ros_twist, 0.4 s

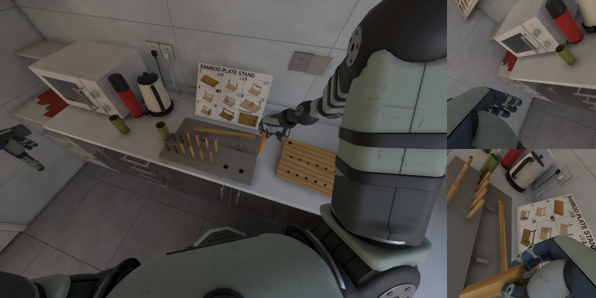R 478 -250 1023, 0 1 -100, 89 46 0, 16, tips 13 25 104, 20 54 105, 6 54 105, -8 36 48. L 415 452 1155, 0 0 -100, -82 -57 0, 81, tips 13 10 103, 18 -89 104, 3 -89 105, -11 -90 102. Base. Head -10 56. Camera 123 -12 1500, 54 -10 -83, -17 -98 0

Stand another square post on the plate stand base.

right_twist: {linear: {x: 0.051, y: -0.125, z: 0.013}, angular: {x: 0.00, y: 0.02, z: -0.69}}
right_gripper: {position: 0.001}
right_thumb: {thumb_x: 0.000, thumb_y: 0.000, thumb_z: 0.000}
right_index: {index_x: 0.000, index_y: 0.000, index_z: 0.000}
right_middle: {middle_x: 0.000, middle_y: 0.000, middle_z: 0.000}
right_ring: {ring_x: 0.000, ring_y: 0.000, ring_z: 0.000}
left_twist: {linear: {x: 0.000, y: 0.000, z: 0.000}, angular: {x: 0.00, y: 0.00, z: 0.00}}
left_gripper: {position: 0.081}
left_thumb: {thumb_x: 0.000, thumb_y: 0.000, thumb_z: 0.000}
left_index: {index_x: 0.000, index_y: 0.000, index_z: 0.000}
left_middle: {middle_x: 0.000, middle_y: 0.000, middle_z: 0.000}
left_ring: {ring_x: 0.000, ring_y: 0.000, ring_z: 0.000}
cmd_vel: {linear: {x: 0.000, y: 0.000}, angular: {z: 0.000}}
head: {pan: 0.00, tilt: 0.00}
